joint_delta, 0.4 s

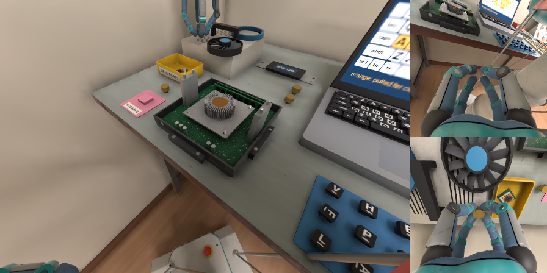R joints 95 33 -106 56 115 -70 -42, 591 -187 943, 0 0 -100, 22 98 0, 13, tips 0 -13 123, 14 0 123, 0 13 123, -13 0 122. L joints -16 55 -45 134 -84 23 -102, 170 99 872, 19 -95 -26, -33 -31 89, 13, tips 0 14 123, 13 0 124, 0 -13 124, -13 0 123. Torso joints 478. Base. Head -21 50. Camera 148 -28 1066, 60 -23 -77, -36 -93 0

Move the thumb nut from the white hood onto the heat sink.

R543559501707459534385487t500511494i485500492m500484491r515500492 L501502500503497499505499t500500500i500500500m500500500r500500500 T499 B500500500
